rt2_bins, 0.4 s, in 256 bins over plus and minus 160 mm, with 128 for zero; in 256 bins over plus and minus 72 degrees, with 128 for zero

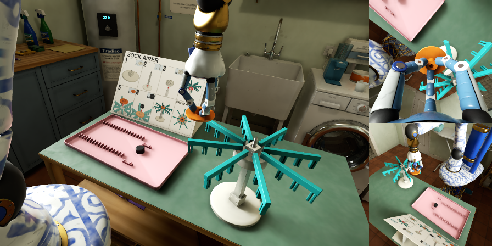R 492 -10 268, 0 0 -100, 57 -82 0, 19, tips 0 -16 146, 16 10 146, -16 9 146. Camera 128 -316 514, 61 60 -53, 73 -68 8

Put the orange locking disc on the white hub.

0 150 51 143 128 128 166 247 128 128 128 128 128 128 128 128 128
